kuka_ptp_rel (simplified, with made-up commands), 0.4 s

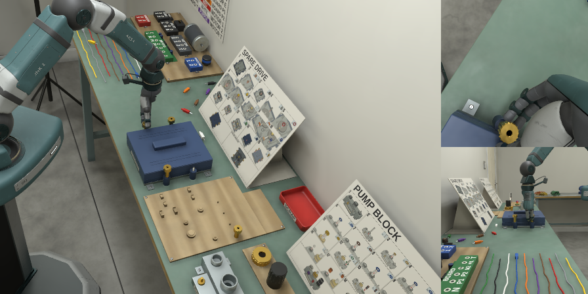R joints -64 43 95 42 -53, 287 436 63, 27 -54 -80, -36 71 -60, 28, tips 15 26 124, 24 68 125, 6 68 125. Torso joints 677. Base. Camera 782 -706 1109, -15 73 -67, 94 30 12

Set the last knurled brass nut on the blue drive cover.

PTP_REL {A1 0.02, A2 -2.87, A3 -0.73, A4 3.55, A5 0.45}
GRIP(27.5)
